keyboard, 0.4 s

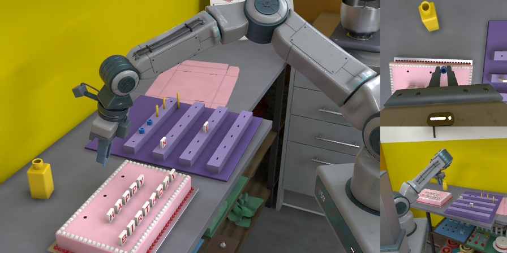R -205 678 1025, -24 97 8, 28 0 96, 15. Base. Camera 804, 0 50 86, 100 0 0

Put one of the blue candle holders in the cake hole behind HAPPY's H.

> a19 r1 s87 q4 x6
